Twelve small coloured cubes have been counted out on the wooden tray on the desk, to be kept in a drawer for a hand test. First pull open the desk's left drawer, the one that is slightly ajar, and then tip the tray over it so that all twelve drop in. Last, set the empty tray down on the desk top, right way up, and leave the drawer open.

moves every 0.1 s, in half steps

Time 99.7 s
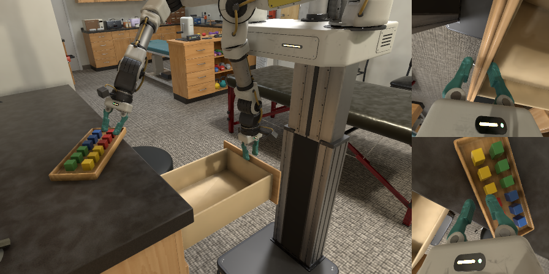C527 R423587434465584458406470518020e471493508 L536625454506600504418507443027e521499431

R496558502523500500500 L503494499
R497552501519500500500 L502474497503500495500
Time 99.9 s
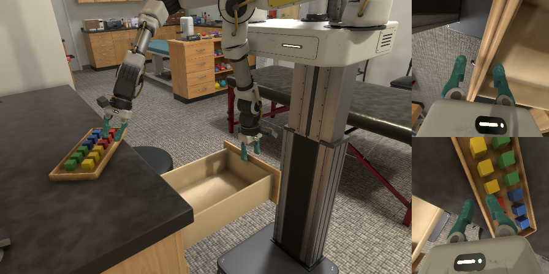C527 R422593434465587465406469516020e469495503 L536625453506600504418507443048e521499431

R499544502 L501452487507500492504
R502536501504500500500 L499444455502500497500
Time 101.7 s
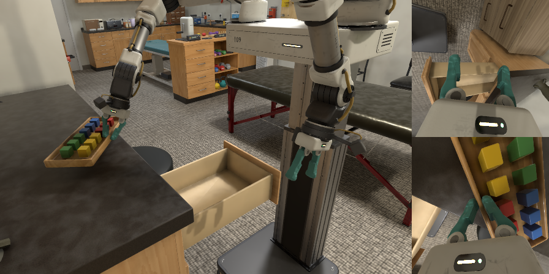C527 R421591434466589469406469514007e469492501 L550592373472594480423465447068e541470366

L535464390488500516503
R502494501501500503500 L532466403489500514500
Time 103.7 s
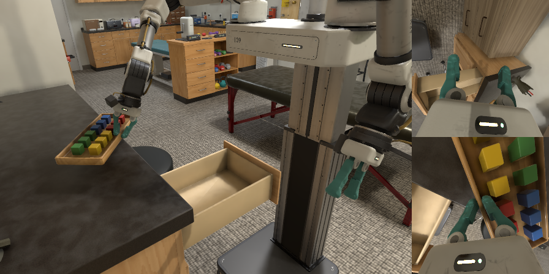C527 R433589434465589472407469518007e470492505 L558582345459586472429450451071e557463358

R622476486504514498500e507508523
R626478484503514495500e505514515
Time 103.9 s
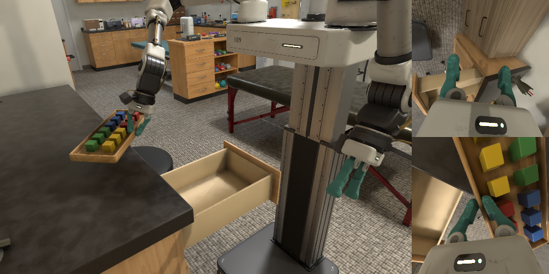C527 R444587432464590475407470522007e470492507 L558582345459586472429450451071e557463358

R625480485501516491500e505522508
R625484485499518490500
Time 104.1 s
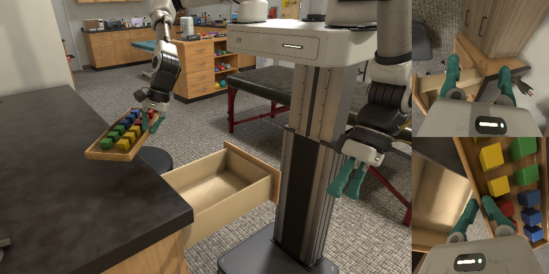C527 R456585431466591477408473528007e471494508 L558582345459586472429450451071e557463358

R627484485496520486500
R628486485496520484500
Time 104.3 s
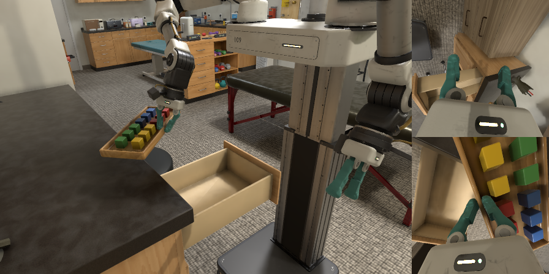C527 R468584429469592478409477534007e471497509 L558582345459586472429450451071e557463358

R629488486493522480500
R631490487491522476500
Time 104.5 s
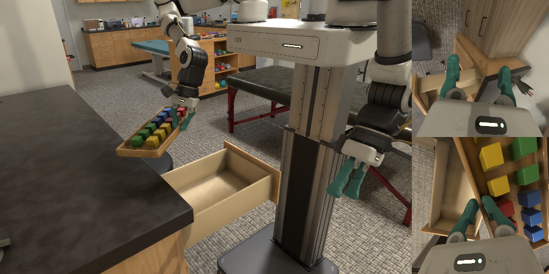C527 R477583428472593478410483540007e472500508 L558582345459586472429450451071e557463358

R630492484487524474500
R625492485487524474500 L501498503
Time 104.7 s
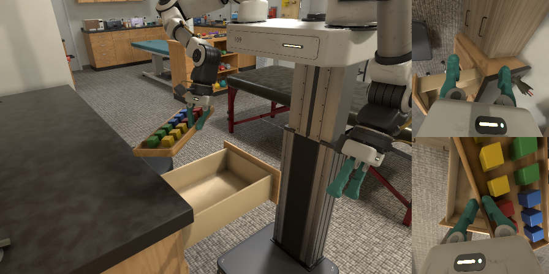C527 R489583427478595476412492547007e472505507 L558582345459586472429450451071e557463358

R606496486485520470500e519556507
R582498488483514466500
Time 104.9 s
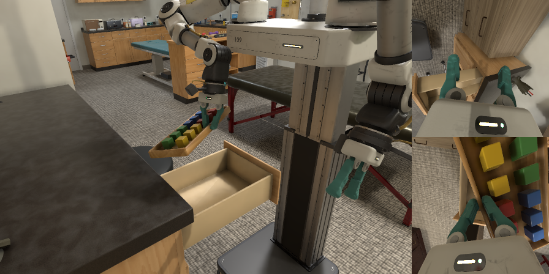C527 R502582425488595471417506555007e474510507 L558582345459586472429450451071e557463358

R550500490480508463500
R532502493480506463500
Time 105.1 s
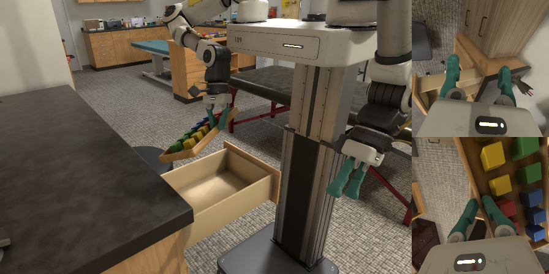C527 R506583424499594465420520556007e476513510 L558582345459586472429450451071e557463358

R517504494479502464500
R512504495477502463500
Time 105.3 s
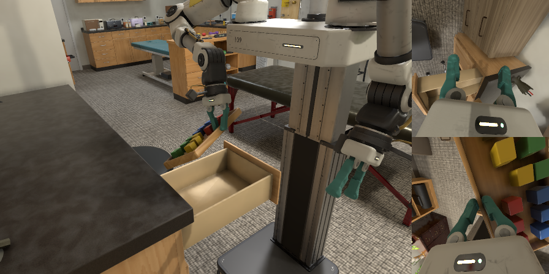C527 R508584423510591459423533555007e478513514 L558582345459586472429450451071e557463358

R508504495477500463500
R506502494477500463500
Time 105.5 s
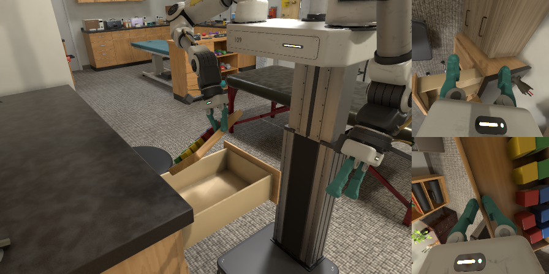C527 R508584422522585453429547552007e479512517 L558582345459586472429450451071e557463358

R506502494479500464500e501486510
R503502495479502464500e499488506
